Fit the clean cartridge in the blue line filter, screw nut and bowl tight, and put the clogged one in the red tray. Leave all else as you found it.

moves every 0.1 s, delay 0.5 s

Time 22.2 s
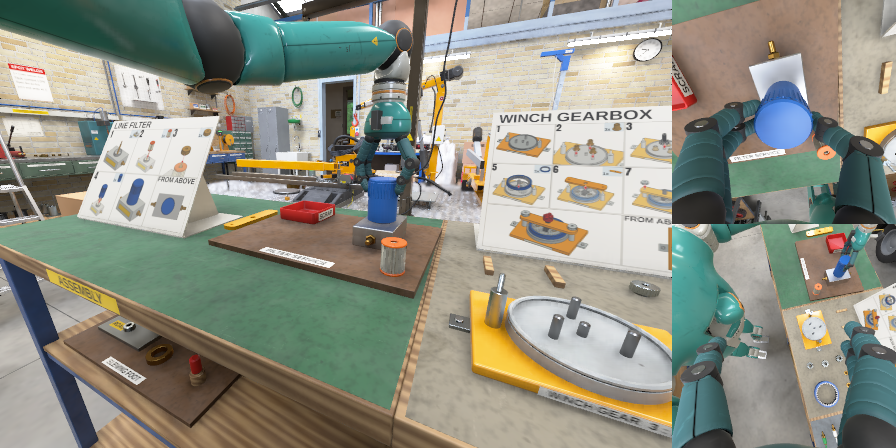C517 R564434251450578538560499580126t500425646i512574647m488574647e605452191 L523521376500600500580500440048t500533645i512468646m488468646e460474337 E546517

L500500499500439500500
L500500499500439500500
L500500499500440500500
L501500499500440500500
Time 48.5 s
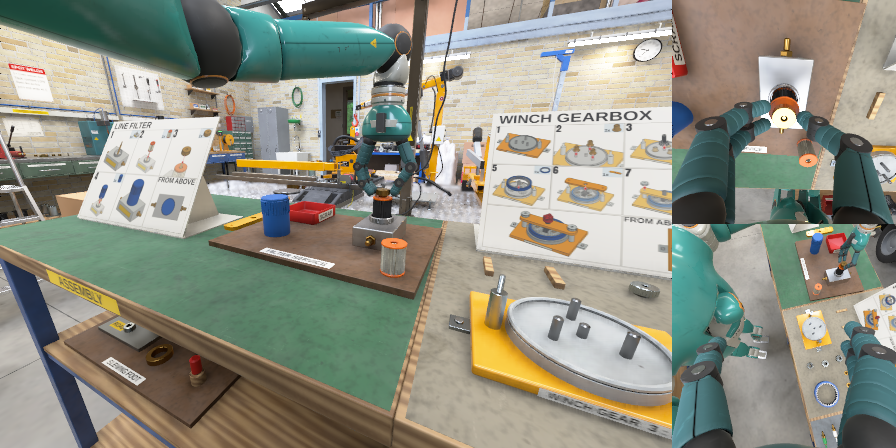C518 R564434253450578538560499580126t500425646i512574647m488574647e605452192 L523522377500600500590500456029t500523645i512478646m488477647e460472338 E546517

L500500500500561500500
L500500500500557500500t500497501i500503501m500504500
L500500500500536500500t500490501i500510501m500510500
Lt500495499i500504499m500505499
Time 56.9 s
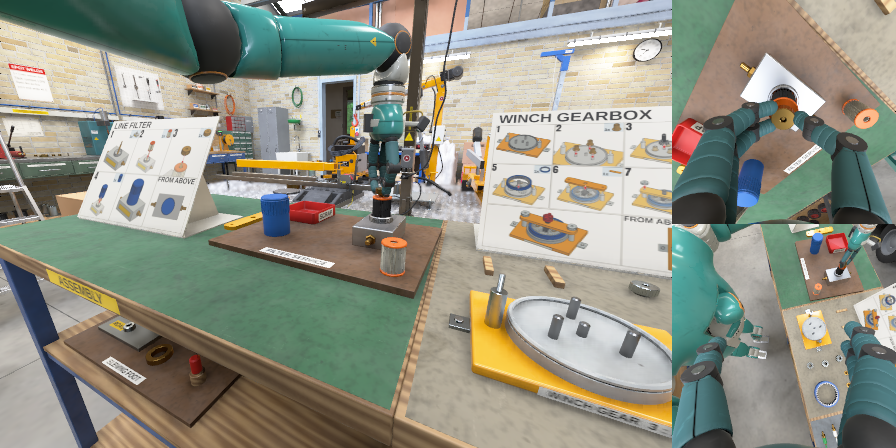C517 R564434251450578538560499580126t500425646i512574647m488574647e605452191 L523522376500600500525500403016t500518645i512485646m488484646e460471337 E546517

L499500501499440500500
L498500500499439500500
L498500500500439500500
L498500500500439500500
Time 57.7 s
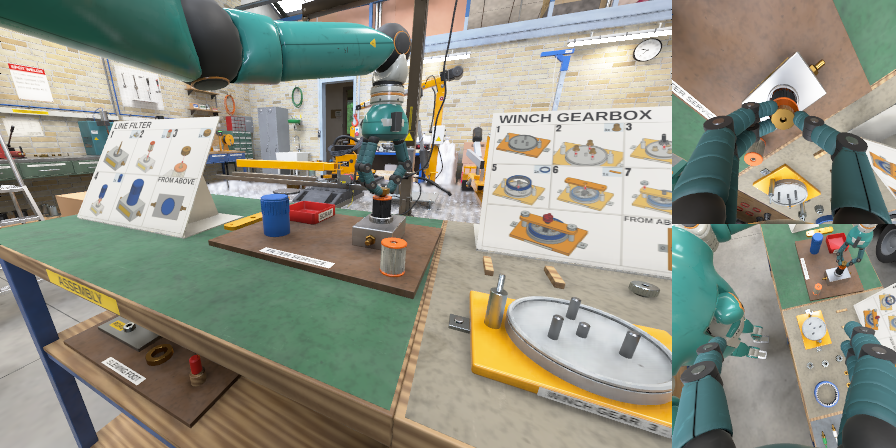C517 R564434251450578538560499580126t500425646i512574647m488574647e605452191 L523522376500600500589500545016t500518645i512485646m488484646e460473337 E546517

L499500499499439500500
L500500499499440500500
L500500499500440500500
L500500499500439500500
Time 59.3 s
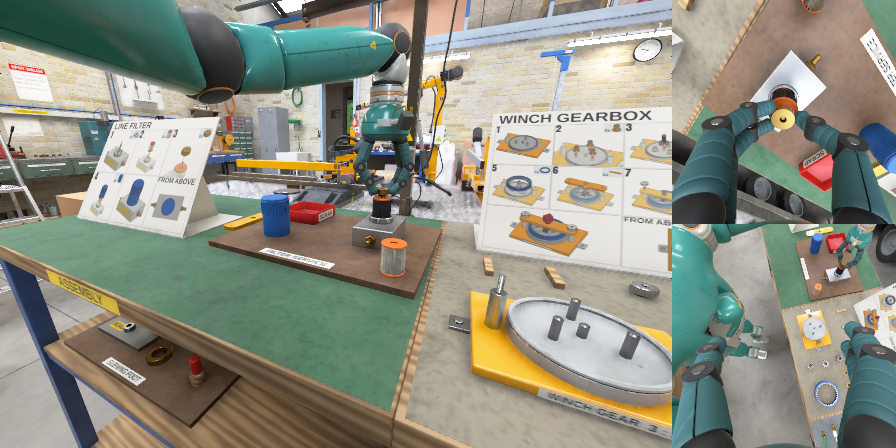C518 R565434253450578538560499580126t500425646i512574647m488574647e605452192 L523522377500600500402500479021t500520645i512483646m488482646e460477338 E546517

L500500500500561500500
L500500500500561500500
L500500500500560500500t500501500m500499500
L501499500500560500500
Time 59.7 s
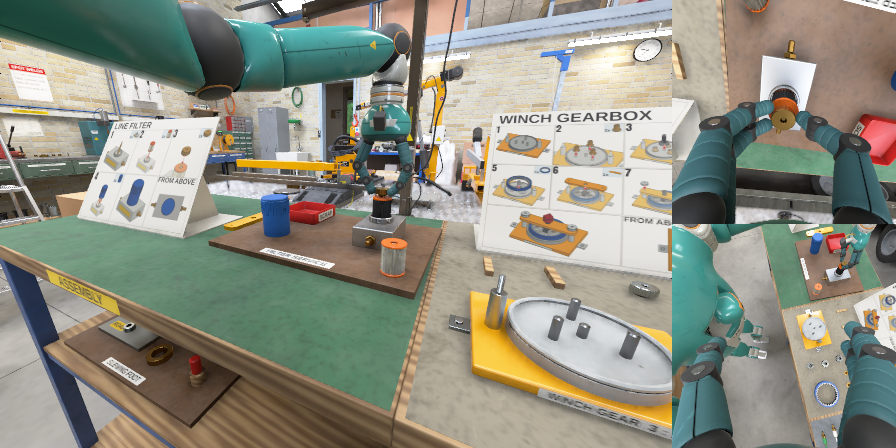C518 R565434253450578538560499580126t500425646i512574647m488574647e605452192 L523522377500600500411500546025t500522645i512481646m488480646e460476338 E546517

L501499500500560500500
L500500500501561500500
L499501501501561500500
L499500501500560500500
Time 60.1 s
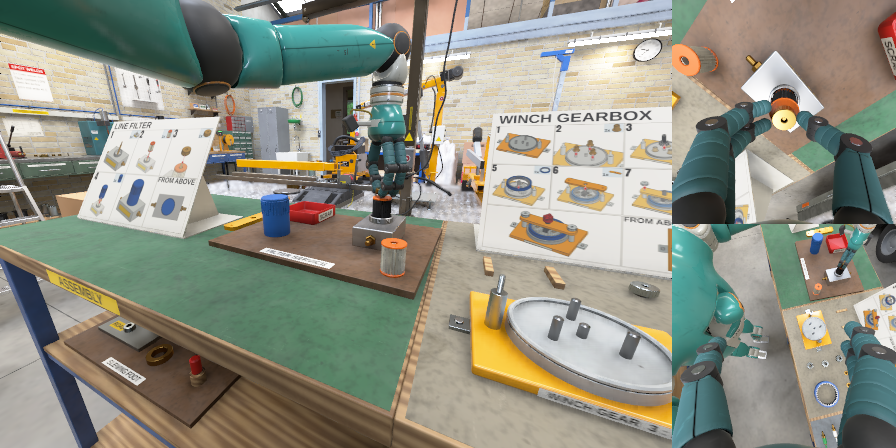C518 R565434253450578538560499580126t500425646i512574647m488574647e605452192 L523522377500600500480500598028t500523645i512478646m488478646e460474338 E546517

L500499500500560500500
L500500500500561500500
L500500500500561500500
L500500500500560499500
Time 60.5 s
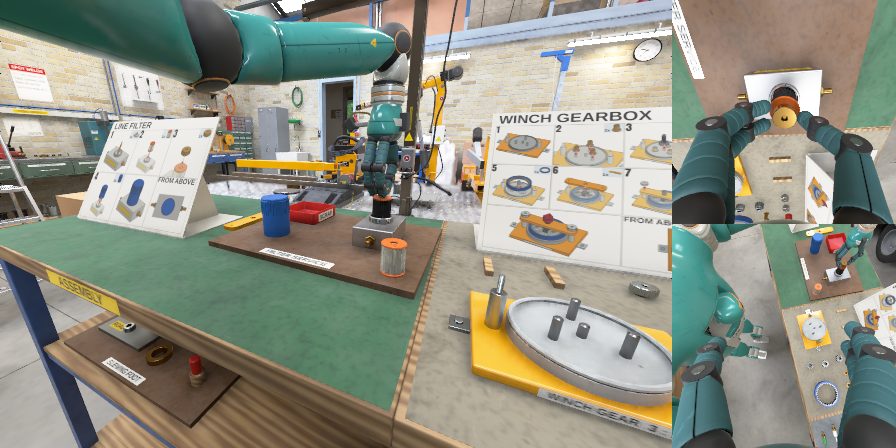C518 R565434253450578538560499580126t500425646i512574647m488574647e605452192 L523522377500600500564500577029t500523645i512478646m488478646e460473338 E546517

L500500500500560499500
L500500500501560500500
L501500500501561500500
L501500500500561500500
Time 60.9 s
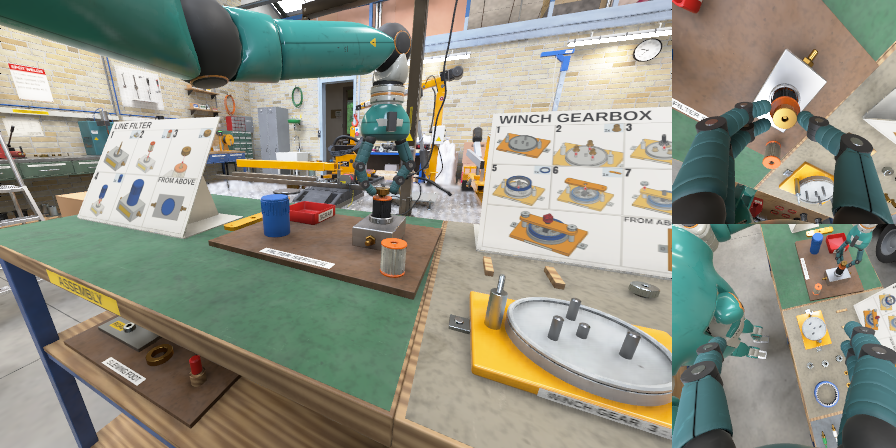C518 R565434253450578538560499580126t500425646i512574647m488574647e605452192 L523522377499600500600501499029t500523645i512478646m488478646e460472338 E546517

L500500500500560500500
L500500500500560500500
L500500500500561500500
L500500500500561500500
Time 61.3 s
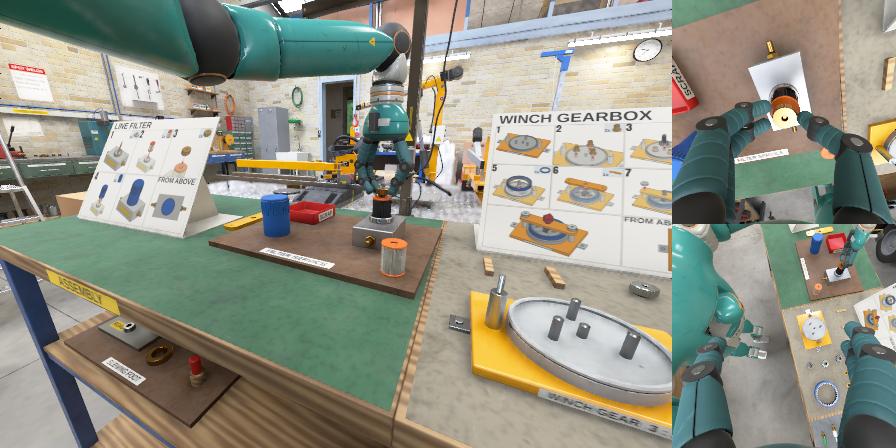C518 R565434253450578538560499580126t500425646i512574647m488574647e605452192 L523522377500600500571500429029t500523645i512478646m488478646e459472338 E546517

L500500500501556500500t500497500i500503500m500504500
L500499500501535500500t500490500i500510500m500510500
L500499500500513500500t500495499i500504499m500504499
Lt500488495i500508497m500508497
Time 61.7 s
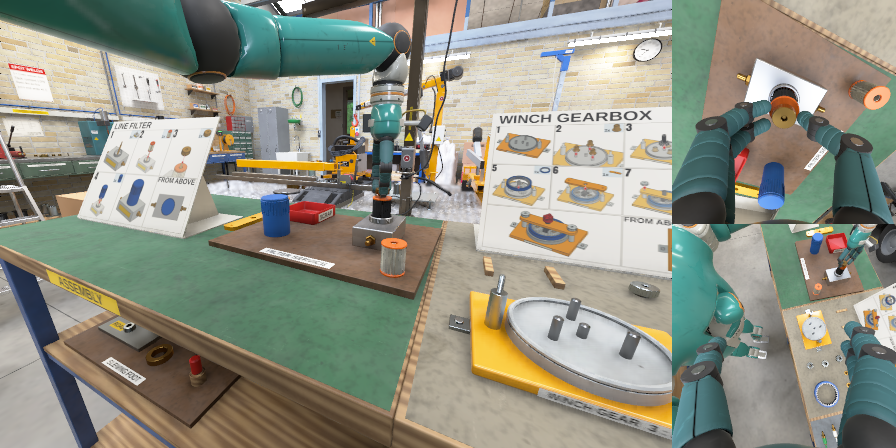C518 R564434253450578538560499580126t500425646i512574647m488574647e605452192 L523522377500600500478500402029t500523645i512478646m488478646e460471338 E546517

L500500501500500500500t500481490i500513494m500512494
Lt500479490i500514494m500514494
Lt500479491i500515495m500514495
hold
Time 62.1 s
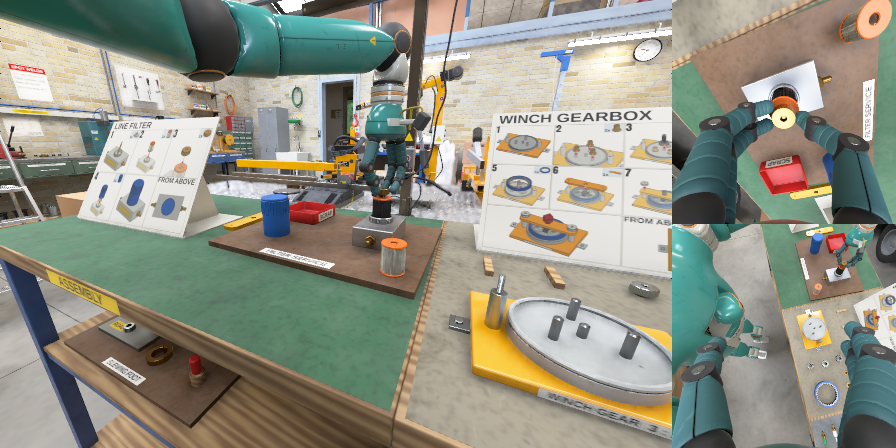C518 R565434253450578538560499580126t500425646i512574647m488574647e605452192 L523522377500600500425500434023t500521645i512481646m488481646e459471338 E546517

L500499501500496500500m500514495
L500499501500475500500i500515494
L500500501500452500500
L500500501500441500500e501505500
L500500501500439500500
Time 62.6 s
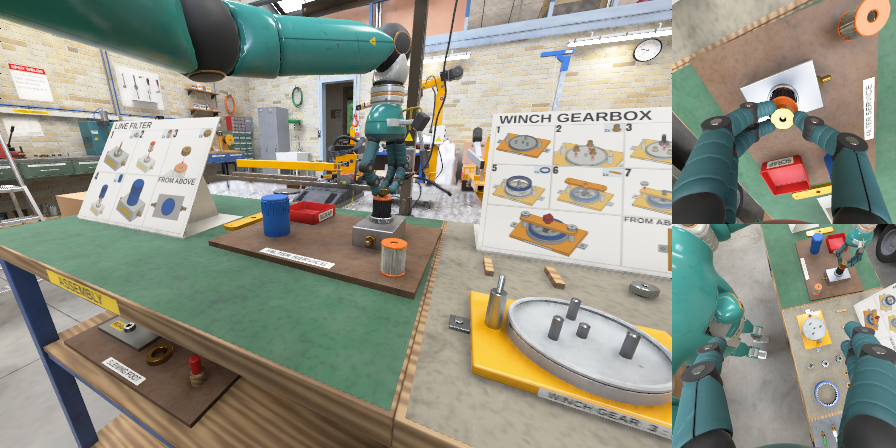C518 R564434253450578538560499580126t500425646i512574647m488574647e605452192 L523522377500600500423500436017t500518644i512484645m488484645e460471338 E546517

L500500501500439500500
L500500501500439500500
L499500501500439500500
L499500501499439500500
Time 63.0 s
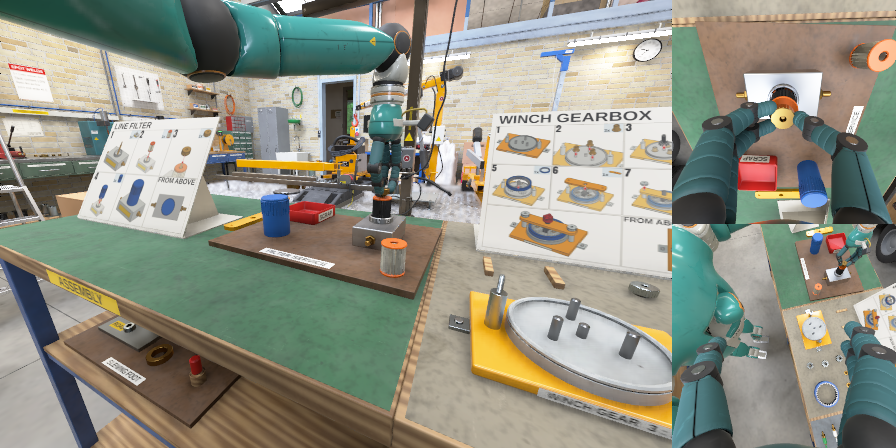C517 R564434253450578538560499580126t500425646i512574647m488574647e605452192 L523522377500600500459500409017t500518644i512484645m488484645e460471338 E546517

L499500501499439500500
L499500501500439500500
L499500500500439500500
L498500500500439500500
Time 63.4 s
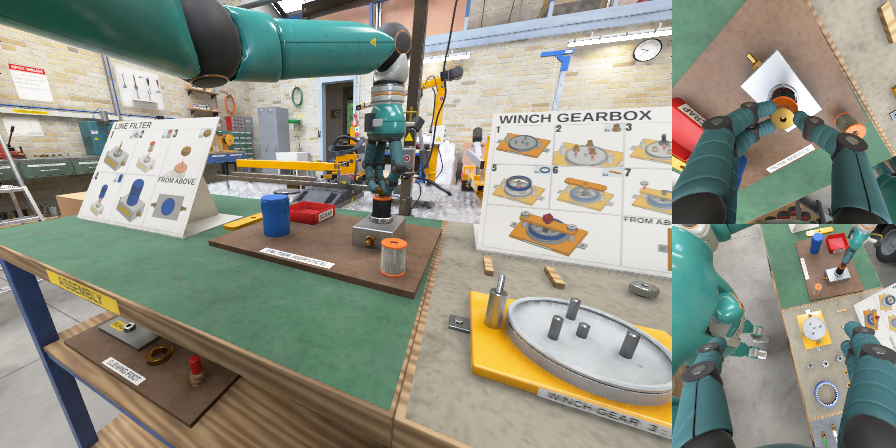C517 R565434253450578538560499580126t500425646i512574647m488574647e605452192 L523522377500600500546500411017t500518644i512484645m488484645e460472338 E546517

L498500500499439500500
L499500500499440500500
L499500499499440500500
L499500499500439501500
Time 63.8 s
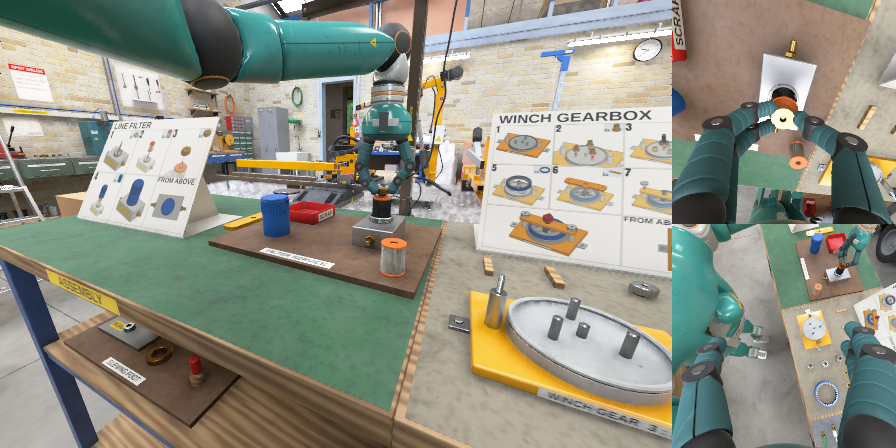C518 R565434253450578538560499580126t500425646i512574647m488574647e605452192 L523522378500600500598500480017t500518644i512484645m488484645e460473338 E546517

L499500499499439501500
L499500499499440500500
L499500499500440500500
L499500499500439500500
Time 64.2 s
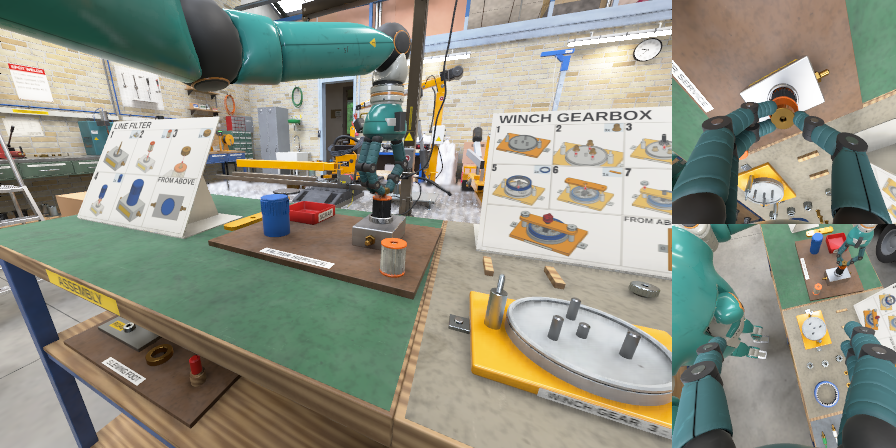C517 R564434251450578538560499580126t500425646i512574647m488574647e605452191 L523522376500600500577500564017t500518645i512484645m488484645e460473337 E546517

L500500499500439500500e501506499
L500500499499439500500
L500500499499439500500
L500500499500440500500
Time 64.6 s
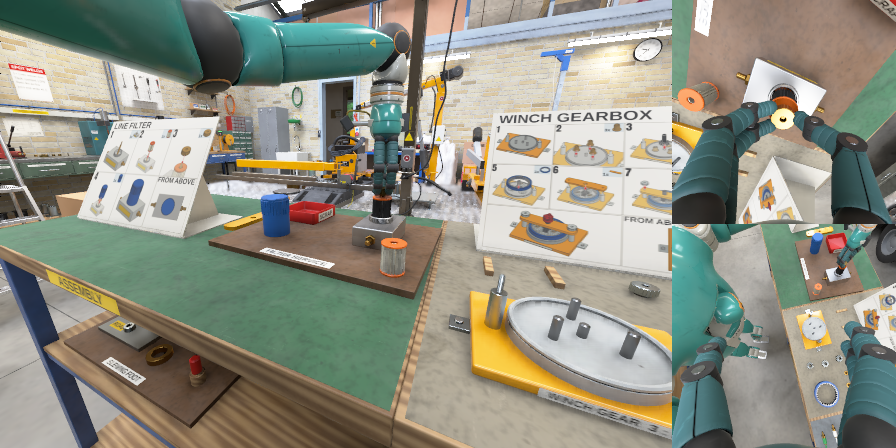C517 R564434251450578538560499580126t500425646i512574647m488574647e605452191 L523522376500600500499500600017t500518645i512484645m488484645e460474337 E546517

L500500500500440500500
L500500500500444500500t500484493i500511496m500511496
L500500500500464500500t500495498i500504499m500504499
L500500500500486500500t500501500i500499500m500499500
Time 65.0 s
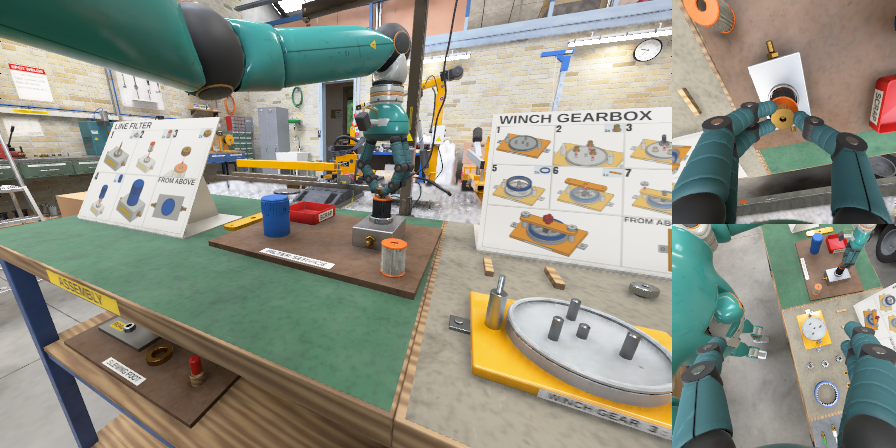C518 R564434253450578538560499580126t500425646i512574647m488574647e605452192 L523522378500600500428500570017t500518644i512484645m488484645e461476338 E546517

Lt500502500i500498500m500498500
L500500500500504500500t500502500i500497500m500497500
L500500500500523500500
L500500500500544500500t500501500i500499500
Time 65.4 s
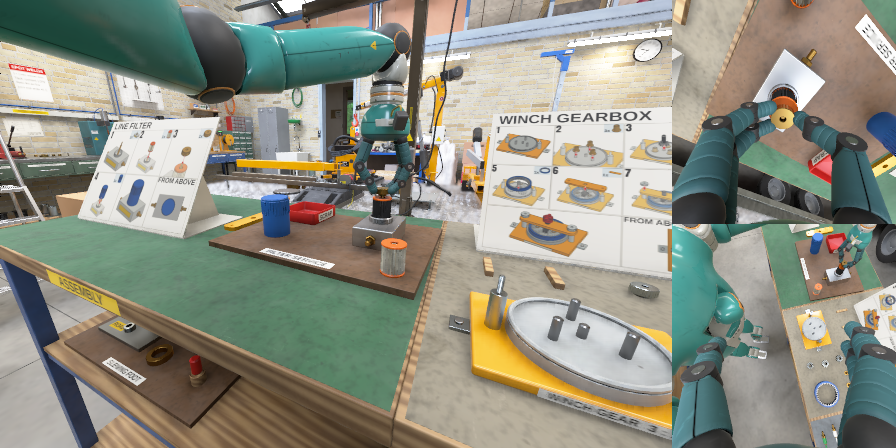C517 R565434253450578538560499580126t500425646i512574647m488574647e605452192 L523522377500600500401500484017t500518644i512484645m488484645e461477338 E546517

L500499501500554500500
L500500500500556500500
L501500500500556500500t500501500i500498500m500499500
L501500500500556500500m500498500
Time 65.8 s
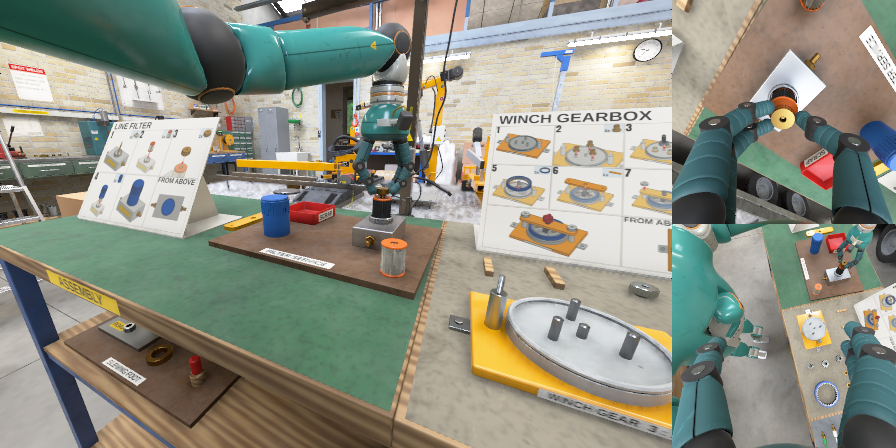C518 R565434253450578538560499580126t500425646i512574647m488574647e605452192 L523522377500600500401500485023t500521645i512481646m488481646e461477338 E546517

L500500500500556500500i500498501m500498501
L500500500500556500500t500501501
L500499500501556500500i500499501
L500500500501556499500m500499500
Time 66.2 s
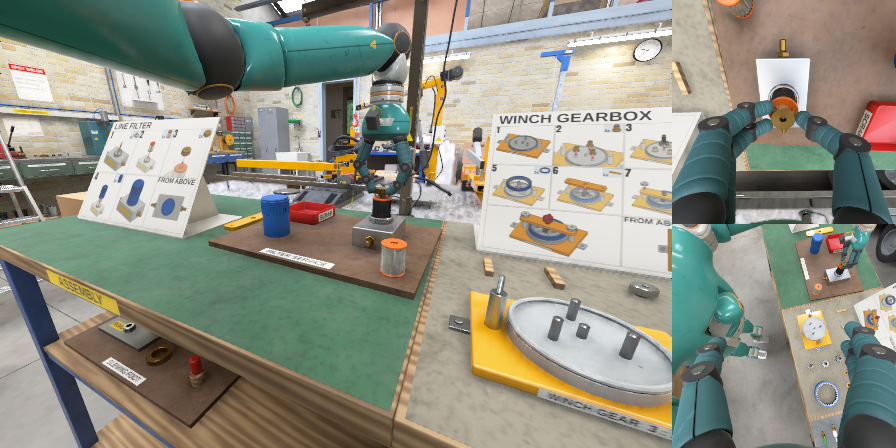C518 R564434253450578538560499580126t500425646i512574647m488574647e605452192 L523522377500600500419500559024t500522645i512481646m488480646e461475338 E546517

L500500500500556500500t500501500
L500500500500556500500
L500500500500556500500
L500500500500556500500
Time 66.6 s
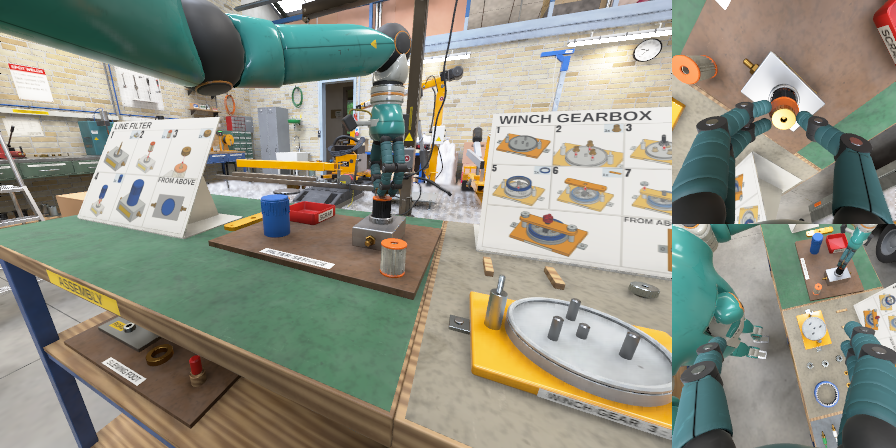C518 R564434253450578538560499580126t500425646i512574647m488574647e605452192 L523522378500600500488500599027t500523645i512478646m488478647e461474338 E546517

L500499500500556500500
L500499500501556500500
L500500500501556500500
L500500500500552500500t500496500i500505500m500504500
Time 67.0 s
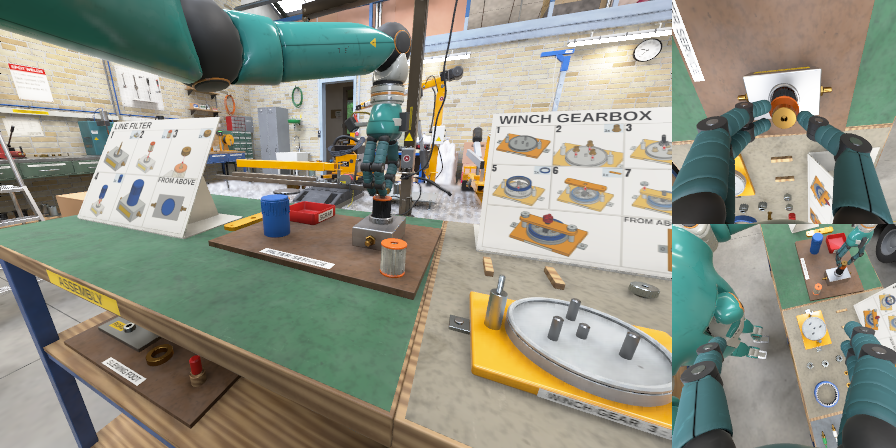C518 R565434253450578538560499580126t500425646i512574647m488574647e605452192 L523522377500600500565500576029t500524646i512478647m488478646e460473338 E546517

L500500500500533500500t500489500m500511500
Lt500490500i500505500m500510500
Lt500501500i500506500m500505500
Lt500497498i500502499m500502499
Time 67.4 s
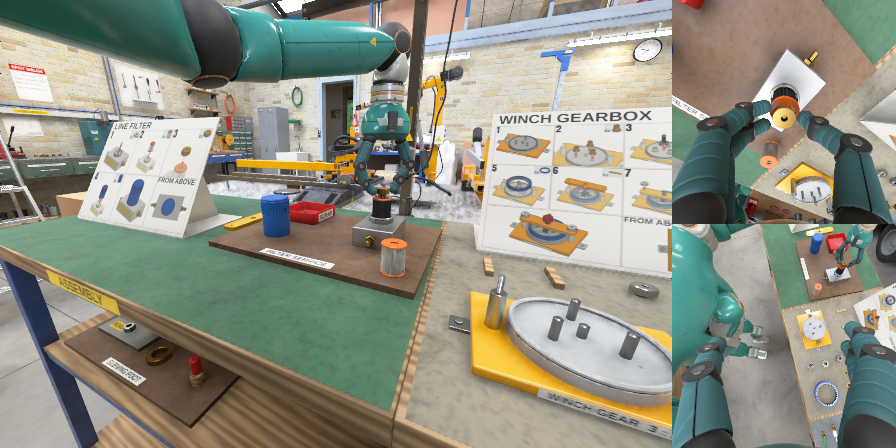C518 R565434253450578538560499580126t500425646i512574647m488574647e605452192 L523522377500600500600500503029t500524646i512478647m488477646e460472338 E546517

Lt500488495i500507497m500508497
Lt500477491i500512495m500513495
L500500500500496500500t500472487i500516493m500517492
L499500500500478500500t500474488m500518493
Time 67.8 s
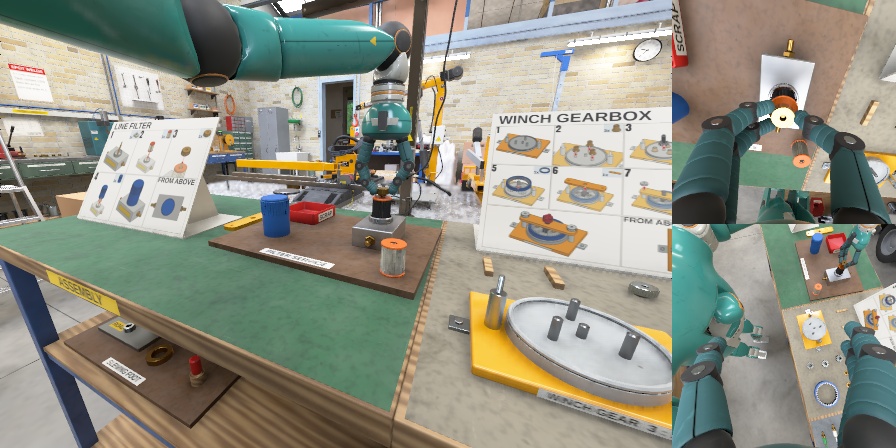C518 R565434253450578538560499580126t500425646i512574647m488574647e605452192 L523522377500600500593500464019t500519647i512482647m488483647e460472338 E546517

L499500501499458500500i500517493m500518492
L499500501499446500500
L499500500500441500500e500505500
L499500500500440500500
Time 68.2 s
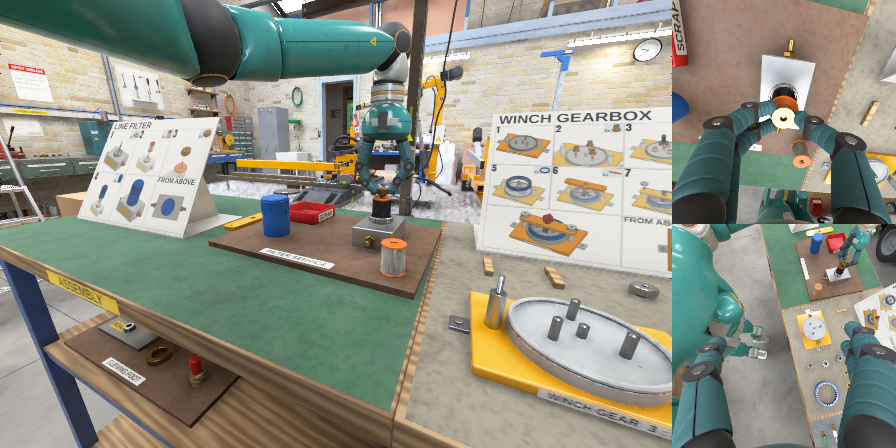C518 R565434253450578538560499580126t500425646i512574647m488574647e605452192 L523522377500600500594500465017t500518646i512484646m488485647e460472338 E546517

L499500500500440500500
L499500500500441500500
L499500499499441500500
L499500499499441500500
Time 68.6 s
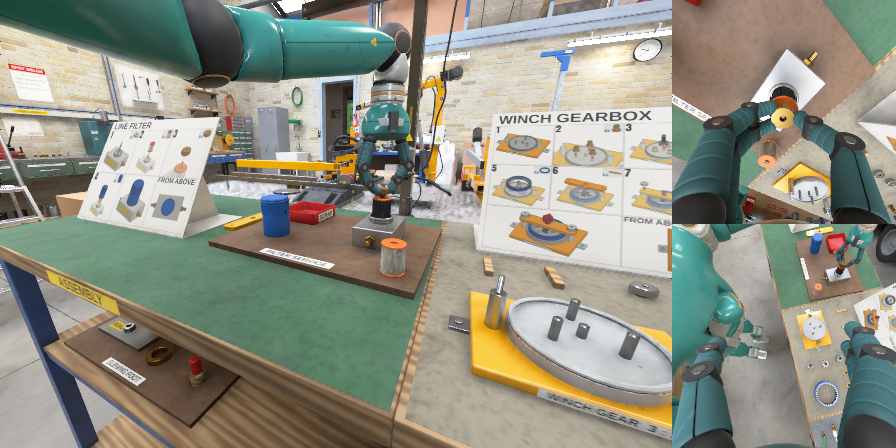C518 R565434253450578538560499580126t500425646i512574647m488574647e605452192 L523522378500600500597500526016t500518646i512484646m488485646e460472338 E546517

L499500499499441500500
L500500499500441500500
L500500499500440500500
L500500499499440500500
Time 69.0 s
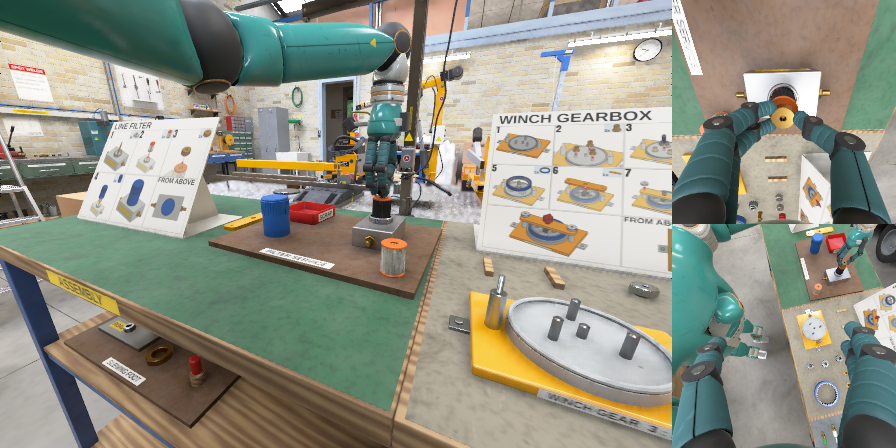C518 R565434253450578538560499580126t500425646i512574647m488574647e605452192 L523522378500600501542499591016t500518646i512484646m488485646e460474338 E546517

L500500500499442500500
L500499500499446500500
L500498500500450500500
L500498500500452500500
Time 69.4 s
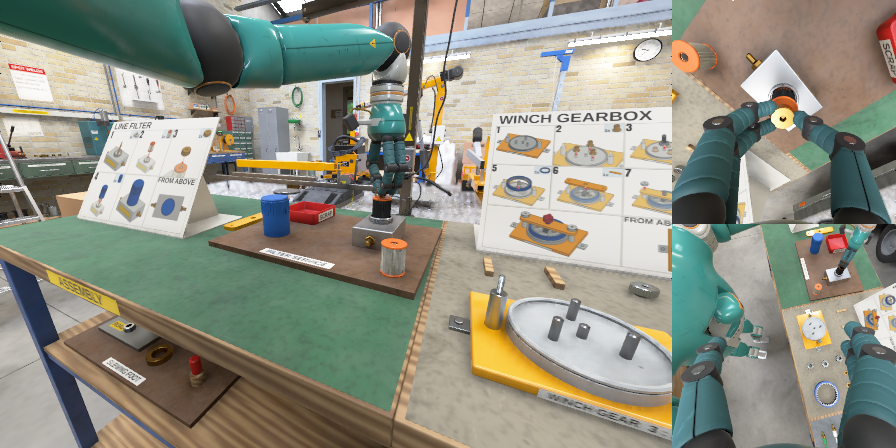C518 R564434253450578538560499580126t500425646i512574647m488574647e605452192 L523522378500600501457500590016t500518646i512484646m488485646e460475338 E546517

L501498500500456500500
L500499500500472500500
L500499500
hold
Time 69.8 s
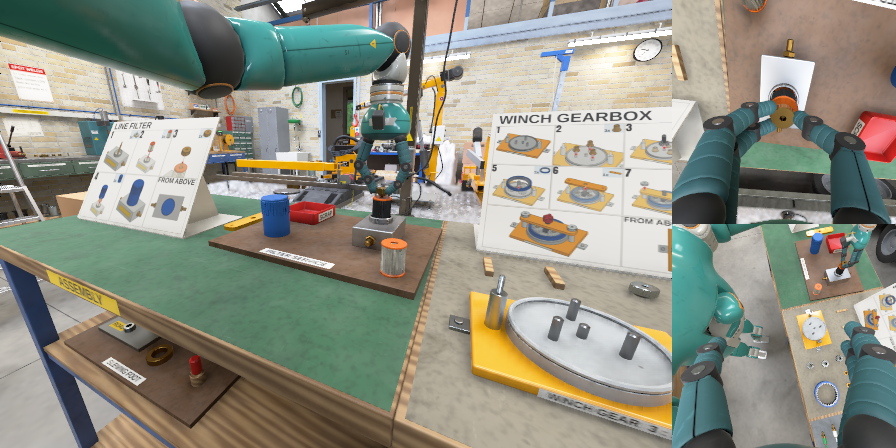C518 R565434253450578538560499580126t500425646i512574647m488574647e605452192 L523522378500600500404500529016t500518646i512484646m488485646e461475338 E546517

L500500500500500500500
hold
hold
L500497500
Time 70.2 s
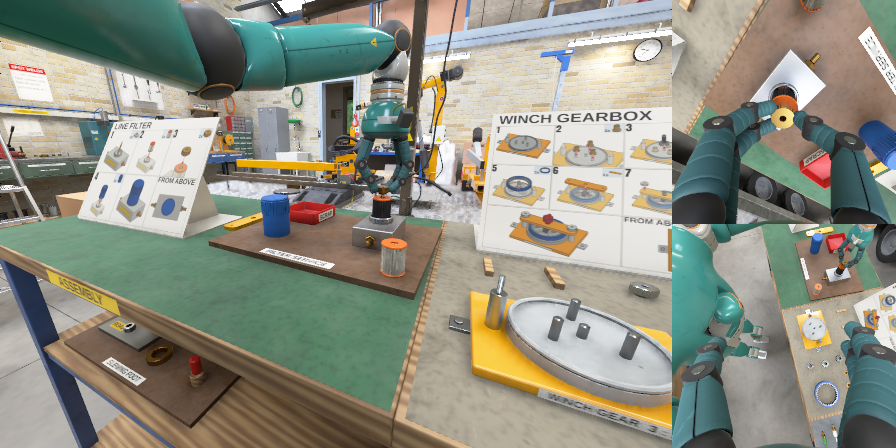C518 R565434253450578538560499580126t500425646i512574647m488574647e605452192 L523521377500600500402500479016t500518646i512484646m488485646e461476338 E546517

L500494500
L500489500
L499485499500501500500
L494484498500506500500
L487486497500513500500e487498502
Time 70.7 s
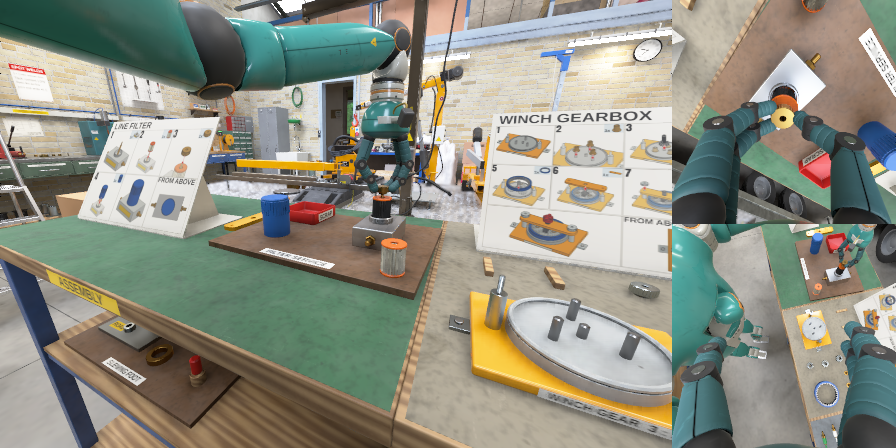C518 R564434253450578538560499580126t500425646i512574647m488574647e605452192 L523521377500600500402500478016t500518646i512484646m488485646e461476338 E546517

L476492495500523500500
L467499493500532500500e460498504
L461508491500540500500e452496502
L460516489500545500500e452499499
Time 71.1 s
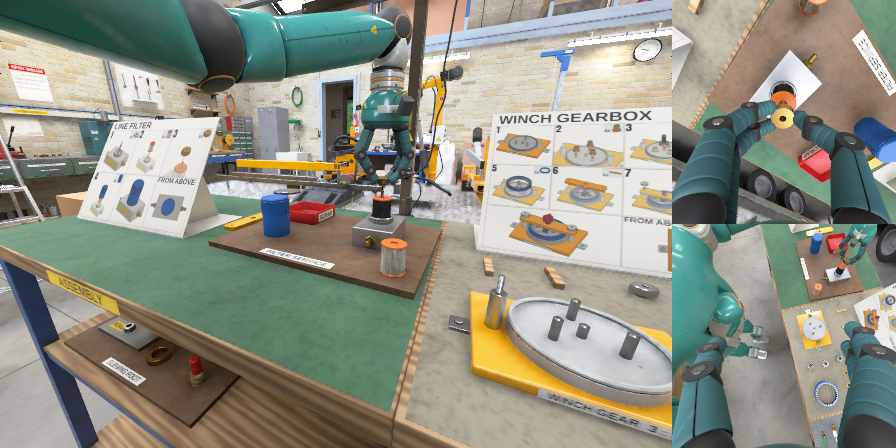C518 R565434253450578538560499580126t500425646i512574647m488574647e605452192 L523516377500600500402500480016t500518646i512484646m488485646e461473338 E546517

L465523491500548501500
L472530493500549501500
L479536495499549500500
L484538496500548500500
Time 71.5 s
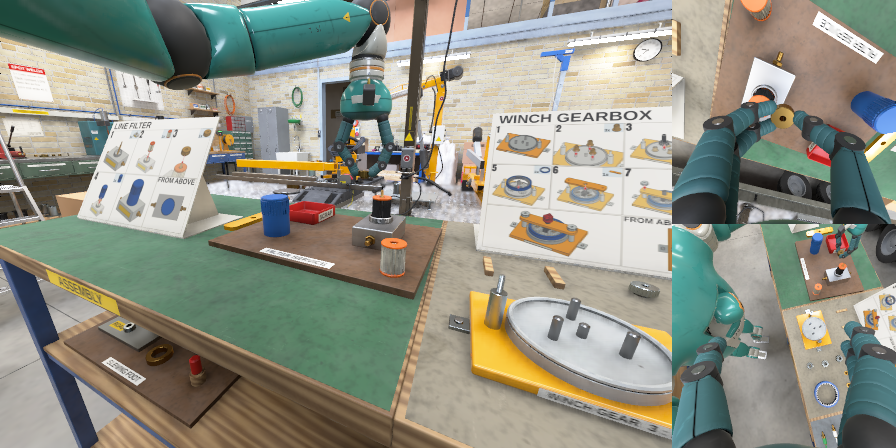C518 R565434253450578538560499580126t500425646i512574647m488574647e605452192 L512513375500600501402500518016t500518646i512484646m488485646e450472339 E546517

L487538497500544500500
L488535498500538501500
L491527499500527501500
L495520499500518500500
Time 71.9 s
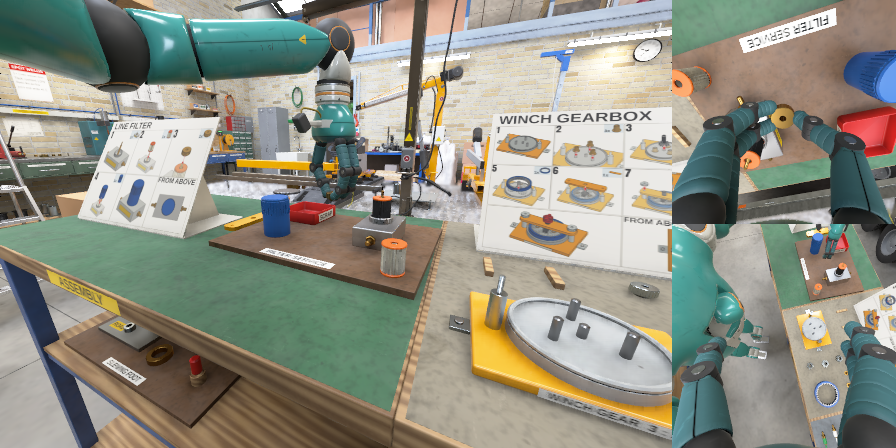C517 R565434253450578538560499580126t500425646i512574647m488574647e605452192 L498525371500600500437500578016t500518646i512484646m488485646e432474338 E546517

L498512499500509500500
L499507499t500481492i500512495m500514494
Lt500494498i500504499m500505499
L500501500t500501500i500499500m500499500
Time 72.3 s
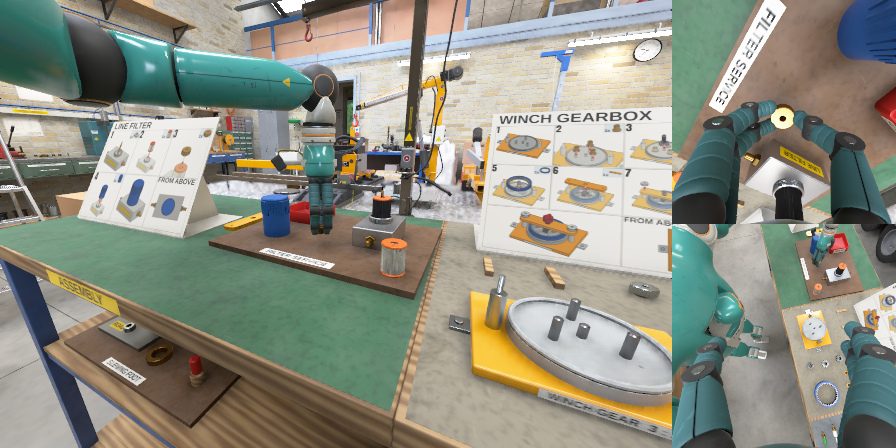C518 R565434253450578538560499580126t500425646i512574647m488574647e605452192 L492540370499600500493500600016t500518646i512484646m488485646e425478337 E546517

Lt500502500i500498500m500498500
L500499500t500503500i500497500m500497500
L500496500t500504500i500496500m500496500
L500491500500501499500m500495500
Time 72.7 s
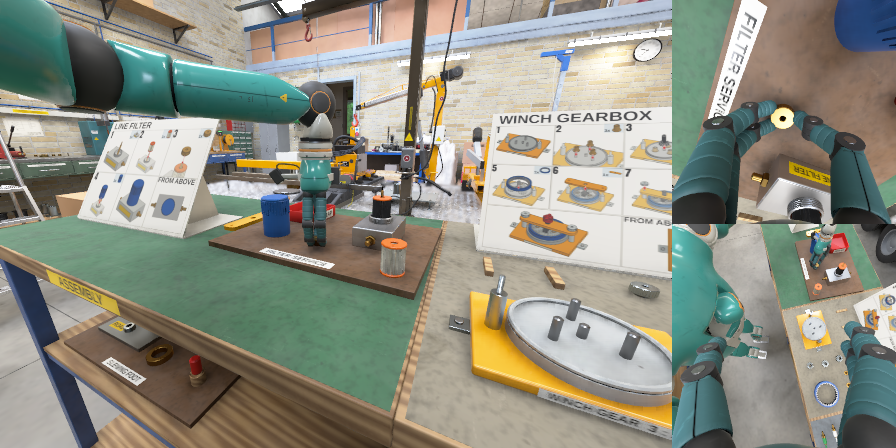C518 R565434253450578538560499580126t500425646i512574647m488574647e605452192 L491545369500600500504500600017t500518646i512484646m488484646e424480336 E546517

L500484500501503499500t500508500i500492500m500490500
L500477500502507499500t500503500i500497500m500496500
L500470499503514498500t500506500i500493500m500494500
L500466499505522498500t500503500i500496500
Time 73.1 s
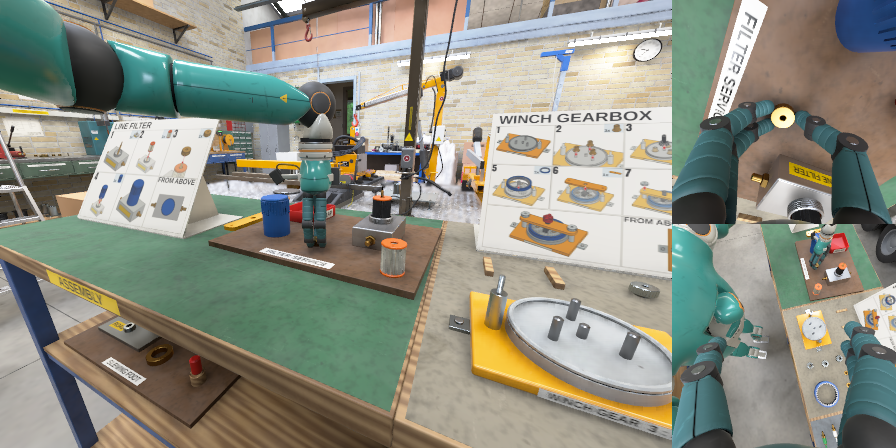C518 R565434253450578538560499580126t500425646i512574647m488574647e605452192 L491545369500600500504500600023t500521646i512481646m488482647e424480336 E546517

L500465500508531498500t500504500i500496500m500496500
L502467500511538498500i500497500m500497500
L507473501512541499500
L514480502513542501500t500502500i500498500m500498500
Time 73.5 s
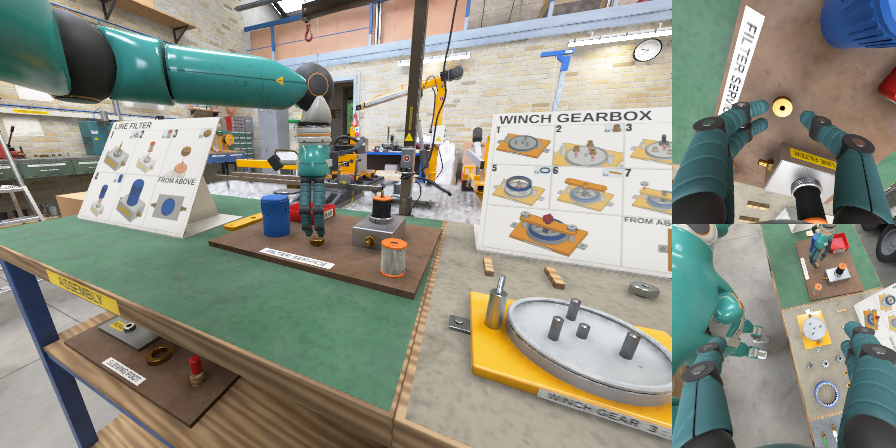C518 R565434253450578538560499580126t500425646i512574647m488574647e605452192 L491537370501600502512498599035t500527646i512475647m488474647e423477336 E546517

L522489504514542502500
L528495505515542503500i500498500
L531498506516541505500i500499500m500499500
L533499507517540506500t500501500i500498500m500498500
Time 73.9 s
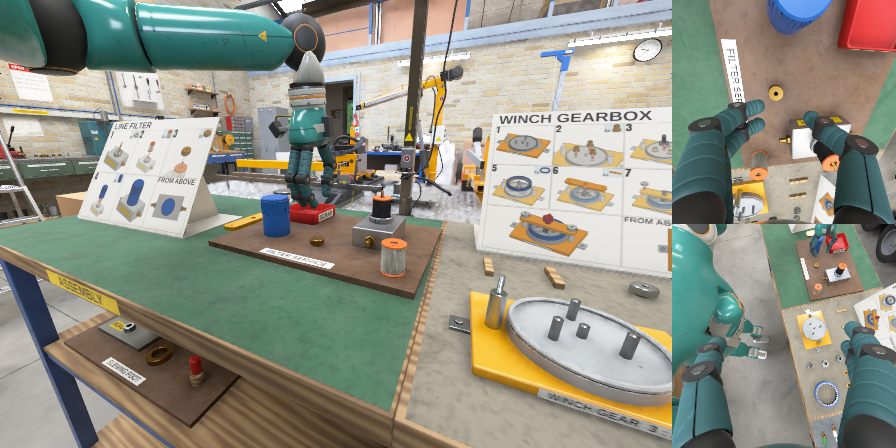C518 R564434253450578538560499580126t500425646i512574647m488574647e605452192 L492523370508599513556485581043t500531646i512471647m488470647e418470335 E546517

L533501507518539507500i500499500
L533501507519538508500i500499500
L529501506517533509500
L524500505515527508500
